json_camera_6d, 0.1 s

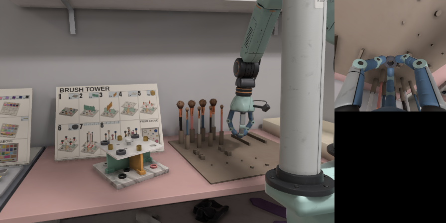R 284 84 990, -3 97 23, -94 5 -33, 23, tips 0 -20 146, 18 10 146, -16 9 146. Base. Camera 369, -2 -98 -20
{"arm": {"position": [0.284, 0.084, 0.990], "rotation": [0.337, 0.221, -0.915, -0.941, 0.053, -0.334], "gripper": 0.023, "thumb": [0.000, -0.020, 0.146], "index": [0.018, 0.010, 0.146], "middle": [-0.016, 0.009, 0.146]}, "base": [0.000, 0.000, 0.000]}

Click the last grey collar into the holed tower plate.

{"arm": {"position": [0.244, 0.084, 0.955], "rotation": [0.426, 0.204, -0.881, -0.904, 0.067, -0.422], "gripper": 0.008, "thumb": [0.000, -0.009, 0.142], "index": [0.005, 0.003, 0.140], "middle": [-0.003, 0.002, 0.139]}, "base": [0.000, 0.000, 0.000]}
